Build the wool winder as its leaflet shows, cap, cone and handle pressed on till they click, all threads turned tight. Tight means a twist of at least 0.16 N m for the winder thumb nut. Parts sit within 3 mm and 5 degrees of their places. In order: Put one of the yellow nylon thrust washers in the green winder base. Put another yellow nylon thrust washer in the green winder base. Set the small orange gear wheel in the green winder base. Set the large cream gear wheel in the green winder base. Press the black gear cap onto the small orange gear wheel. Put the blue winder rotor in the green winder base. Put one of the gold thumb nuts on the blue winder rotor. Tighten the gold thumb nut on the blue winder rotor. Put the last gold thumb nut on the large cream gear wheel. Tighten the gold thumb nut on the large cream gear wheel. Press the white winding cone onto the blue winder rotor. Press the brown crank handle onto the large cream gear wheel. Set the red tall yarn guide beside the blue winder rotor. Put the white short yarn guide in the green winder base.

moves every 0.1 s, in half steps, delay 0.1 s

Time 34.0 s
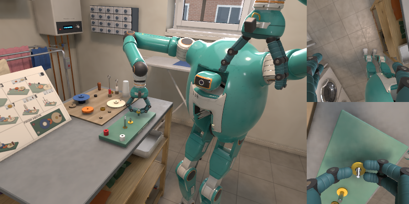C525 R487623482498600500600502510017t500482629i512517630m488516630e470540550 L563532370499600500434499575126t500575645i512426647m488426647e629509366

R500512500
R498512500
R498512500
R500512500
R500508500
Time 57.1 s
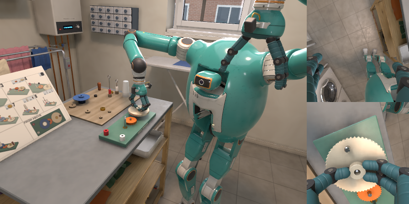C525 R488619482502600498574497432019t500479629i512515631m488515631e471538553 L563532370499600500434499575126t500575645i512426647m488426647e629509366

R498510500
R500510500
R500510500
R500512500
R500512500
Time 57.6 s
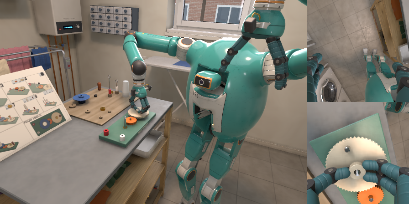C525 R488622482502600498574497432019t500479629i512515630m488515631e471539552 L563532370499600500434499575126t500575645i512426647m488426647e629509366

R500510500
R500506500
hold
hold
R500500500t500508498i500491495
R500502500t500503499i500496498m500496498
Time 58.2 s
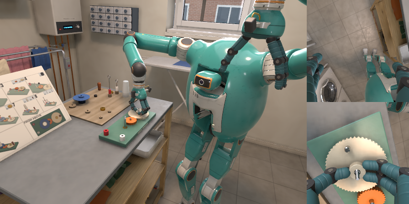C525 R488624482502600498574497432019t500479629i512515630m488515631e471540552 L563532370499600500434499575126t500575645i512426647m488426647e629509366

Rt500499500i500501500m500501500
Rt500498500i500502500m500502500
Rt500497500i500503500m500503500
R500502500t500496500i500504500m500504500
Rt500492500i500510500m500510500
Rt500495500
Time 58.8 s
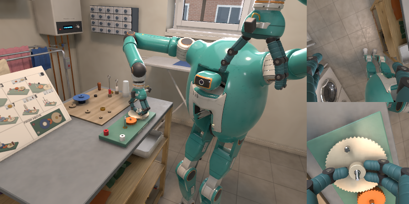C525 R488625482502600498574497432026t500476629i512518631m488518631e471541552 L563532370499600500434499575126t500575645i512426647m488426647e629509366

Rt500496502
hold
Rt500500501
hold
R500496500
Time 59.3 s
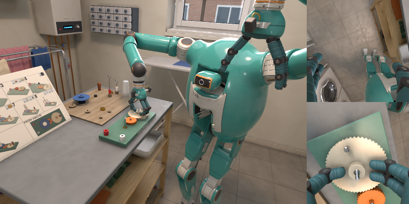C525 R488624482502600498574497432040t500470630i512527631m488527631e471540552 L563532370499600500434499575126t500575645i512426647m488426647e629509366

R500486500
R500472500t500501500
R500458500
R493448505t500502499i500499500m500499499
R475446521t500505498i500497499m500496498
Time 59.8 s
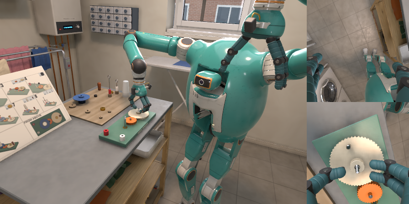C525 R488619482502600498574497432039t500471630i512527631m488527631e471538553 L563532370499600500434499575126t500575645i512426647m488426647e629509366

R455454537t500501500i500499500m500499500
R435474554t500504499i500497499m500497499
R419490567502500500500t500499501i500500501m500500501
R415498570
R415500570
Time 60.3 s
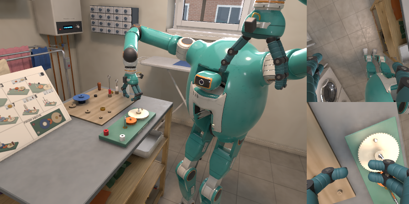C525 R474609494502600498574497432032t500475629i512524630m488524630e478530567 L563532371499600500434499575126t500575645i512426647m488426647e629509366

R417500568502502502500
R417500568
R417500570
R415502570
R415500570
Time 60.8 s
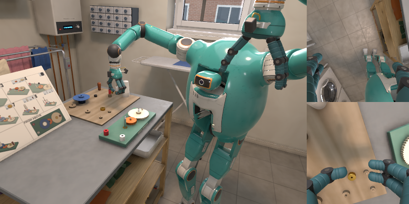C525 R451609513502600499573498432035t500474630i512525631m488525631e485528576 L563532370499600500434499575126t500575645i512426647m488426647e629509366

R417500568502502502500
R417500568
R417502568e489504489
R417504568
R422514563
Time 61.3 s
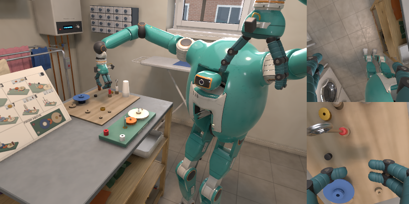C525 R428609533501600499572498431035t500474630i512525631m488525631e485529576 L563532371499600500434499575126t500575645i512426647m488426647e629509366

R437538553502502502500
R453546537
R477542519
R493528507
hold
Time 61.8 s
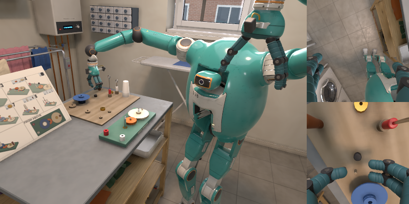C525 R414618545501600500572499430035t500473630i512525631m488525631e479536570 L563532370499600500434499575126t500575645i512426647m488426647e629508366

hold
hold
R500512500t500501500i500499500
R502526500
R502544500t500503499i500498499m500498499
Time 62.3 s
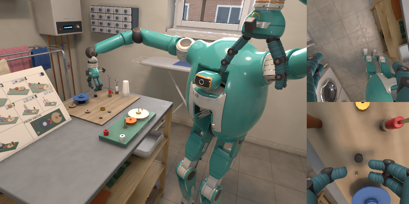C525 R413620545500600500572500430035t500474630i512525631m488525631e479536570 L563532370499600500434499575126t500575645i512426647m488426647e629508366

R504552500t500500499i500499500m500499500
R504546500t500502499i500498499m500498499
R500528500t500500501i500499500m500499500
R500512500t500500501
R500504500
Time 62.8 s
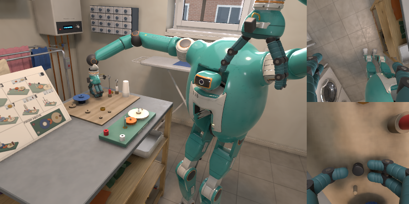C525 R414631545500600500572500430031t500476629i512523630m488523630e478541568 L563532370499600500434499575126t500575645i512426647m488426647e629508366

Ri500501500
Rt500504500i500496500m500496500
Rt500505500i500495500
Rm500495500
Rt500503500i500495500m500495500
Rt500503500i500495500m500496500
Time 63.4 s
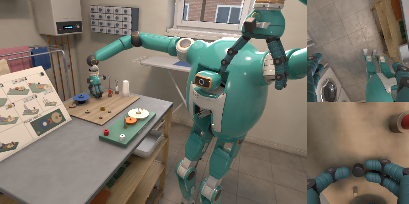C525 R414631545500600500572500430023t500479630i512519630m488519630e478542568 L563532370499600500434499575126t500575645i512426647m488426647e629508366

Rt500503500i500495500m500495500
Rt500503500i500495500m500495500
Rt500504500i500495500
Rt500499500i500499500
Rt500505496i500496497m500497498
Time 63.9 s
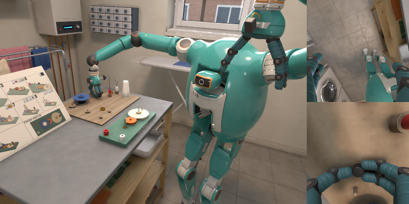C525 R414631545500600500572500430013t500483630i512513631m488513630e478542568 L563532370499600500434499575126t500575645i512426647m488426647e629508366

Rt500511493i500491495m500493496
Rt500515491i500488493m500490494
Rt500513492m500490494
Rt500511494i500489494m500490495
Rt500510495i500490495m500492496
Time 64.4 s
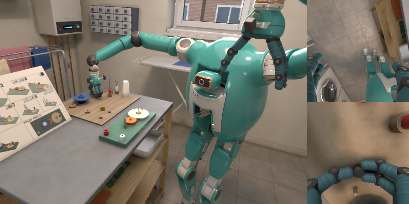C525 R414631545500600500572500430011t500484628i512513631m488512630e478542568 L563532370499600500434499575126t500575645i512426647m488426647e629508366

hold
hold
R500494500
R500484498
R500468498
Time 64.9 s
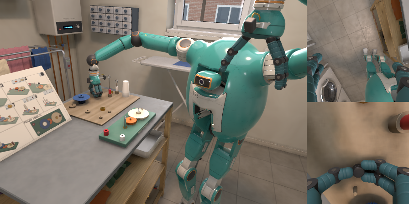C525 R414631545500600500572500430011t500485629i512513631m488512630e478541568 L563532370499600500434499575126t500575645i512426647m488426647e629508366

R502454496
R512434483
R524420471
R540424451
R552438436i500488493m500491495
